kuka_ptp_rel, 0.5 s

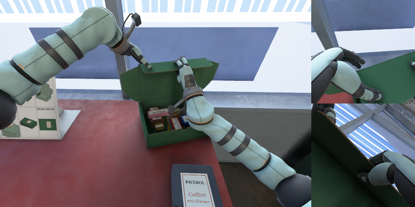R joints 63 32 -37 93 -46 -42 107, 705 -58 1067, 95 27 -13, 13 3 99, 0, tips 14 48 101, 18 60 105, 4 60 104. L joints 103 45 -55 68 103 -81 102, 697 52 1082, 1 -67 -75, -94 -25 21, 66, tips 15 0 105, 17 -78 105, 3 -78 105. Torso joints 157. Base. Head 2 24. Camera 214 3 1282, 79 3 -61, 3 -100 -1

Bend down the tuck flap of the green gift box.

R: PTP_REL {A1 0.02, A2 0.03, A3 0.01, A4 0.19, A5 0.24, A6 -0.11, A7 -0.23}
R: GRIP(18.0)
R: SET_thumb({thumb_x -1.0, thumb_y -21.1, thumb_z 3.3})
R: SET_index({index_x 0.0, index_y 12.6, index_z 0.7})
R: SET_middle({middle_x -0.1, middle_y 11.0, middle_z 0.6})
L: PTP_REL {A1 -0.02, A2 0.14, A3 0.00, A4 0.26, A5 0.00, A6 -0.01, A7 0.15}
L: GRIP(64.1)
L: SET_thumb({thumb_x -2.5, thumb_y -1.2, thumb_z 0.1})
